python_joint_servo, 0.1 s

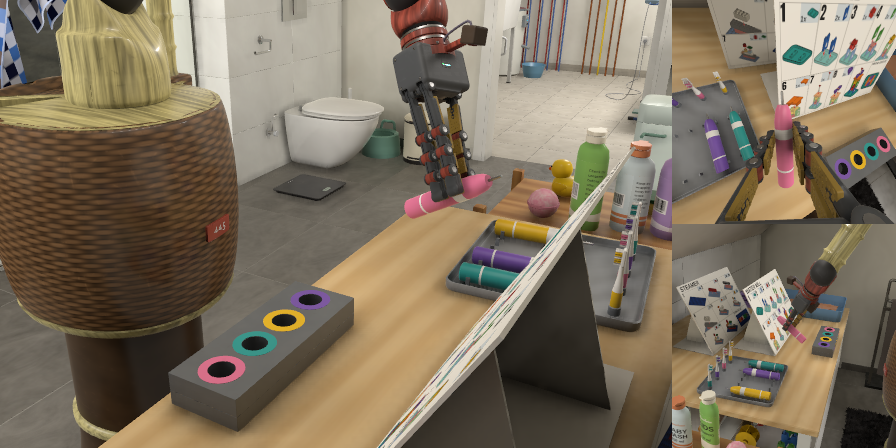R joints -14 1 51 98 -71 31 -81, 579 -5 974, 38 -41 -83, -43 -87 23, 26. Torso joints 286. Base. Camera 783 -811 1262, -39 84 -39, 91 42 0
arm.servo_j([-0.237, 0.021, 0.894, 1.703, -1.233, 0.540, -1.411])
arm.gripper.move(0.026)
torso.move(0.286)
base.move(0.000, 0.000, 0.000)

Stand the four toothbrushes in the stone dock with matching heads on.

arm.servo_j([-0.222, -0.155, 1.169, 1.684, -1.580, 0.719, -0.963])
arm.gripper.move(0.015)
